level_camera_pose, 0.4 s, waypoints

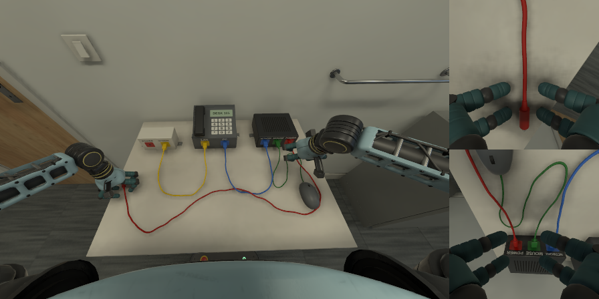R 270 454 316, 4 92 39, -100 5 -2, 38, tips 19 -27 111, 19 27 112, -19 27 112, -19 -28 112. L -393 577 226, 5 99 -9, -88 0 -47, 31, tips 19 24 109, 19 -24 109, -19 -23 108, -19 24 108. Base. Head -2 53. Camera 572, 0 80 60, 100 0 0
R567614329504592539400505498038t500500500i500500500m500500500r500500500 L402644307505599491412500453031t500500500i500500500m500500500r500500500 B500500500 E500500

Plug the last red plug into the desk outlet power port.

Rt500499500r500499500 L402645307505599491412500453021t500495500i500505500m500504501r500495501 E499499
